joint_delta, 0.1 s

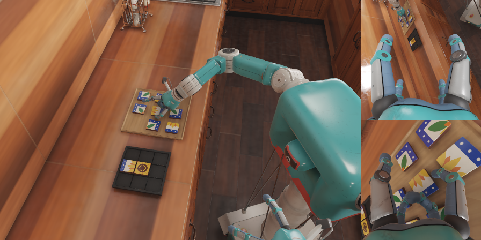R joints 30 69 -21 114 41 -83 -118, 520 -450 24, 60 -25 -76, -70 30 -65, 46, tips 0 -76 122, 36 0 123, 0 -17 79, -36 0 123. L joints 79 64 -13 83 -61 104 -142, 444 267 376, 14 -73 -67, -92 16 -37, 126, tips 0 73 123, 73 0 123, 0 -73 123, -73 0 123. Torso joints 419. Base. Camera 687 465 1076, -18 -61 -77, -96 28 0

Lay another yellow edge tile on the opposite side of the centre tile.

R493498500499498509502501t500499500i500500501m500500500r500500500 B500500500
